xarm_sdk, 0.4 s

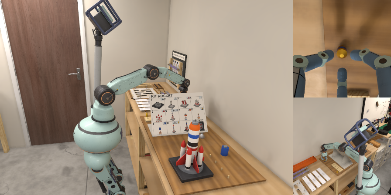R 645 183 920, 0 0 -100, -46 -89 -1, 34, tips 0 -25 147, 21 12 147, -21 13 146. Base. Camera -28 -1268 1595, 22 91 -34, 97 -23 2
arm.set_servo_cartesian([644.6, 182.6, 919.8, -179.7, -0.1, -27.4])
arm.set_gripper_position(200)
arm.move_thumb(0.0, -24.8, 146.7)
arm.move_index(21.3, 12.4, 146.6)
arm.move_middle(-21.5, 12.5, 146.4)
base.move(0.0, 0.0, 0.0)

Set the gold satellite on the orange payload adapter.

arm.set_servo_cartesian([646.8, 182.4, 893.1, -179.7, -0.2, -27.4])
arm.set_gripper_position(135)
arm.move_thumb(0.0, -19.0, 144.3)
arm.move_index(13.6, 8.0, 143.4)
arm.move_middle(-14.9, 8.2, 143.2)
